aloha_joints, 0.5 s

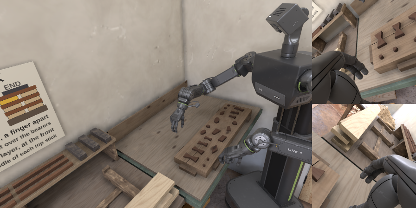R joints 46 32 -44 95 46 -69 11, 591 -119 191, 4 2 -100, 86 52 4, 50, tips 12 9 105, 20 71 105, 5 71 105, -8 33 56, -18 33 50. L joints 35 60 -53 123 48 -55 23, 459 175 156, 4 -3 -100, -82 57 -5, 50, tips 13 -8 104, 20 -70 105, 6 -71 106, -8 -34 55, -18 -33 50. Torso joints 802. Base. Camera 884 708 837, -18 -86 -47, -96 27 -11
[0.610, 1.053, -0.919, 2.147, 0.846, -0.951, 0.398, 0.61, 0.013, -0.008, 0.104, 0.020, -0.070, 0.105, 0.006, -0.071, 0.106, -0.008, -0.034, 0.055, -0.018, -0.033, 0.050, 0.808, 0.558, -0.770, 1.661, 0.808, -1.212, 0.193, 0.61, 0.012, 0.009, 0.105, 0.020, 0.071, 0.105, 0.005, 0.071, 0.105, -0.008, 0.033, 0.056, -0.018, 0.033, 0.050, 0.802, 0.000, 0.000, 0.000]

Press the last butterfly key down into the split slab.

[0.609, 1.052, -0.920, 2.145, 0.844, -0.951, 0.397, 0.62, 0.012, -0.009, 0.105, 0.020, -0.070, 0.105, 0.006, -0.070, 0.105, -0.008, -0.034, 0.055, -0.018, -0.033, 0.050, 0.710, 0.840, -0.625, 1.661, 1.028, -1.159, 0.023, 0.61, 0.012, 0.008, 0.105, 0.020, 0.071, 0.105, 0.005, 0.071, 0.105, -0.008, 0.033, 0.056, -0.018, 0.033, 0.050, 0.802, 0.000, 0.000, 0.000]
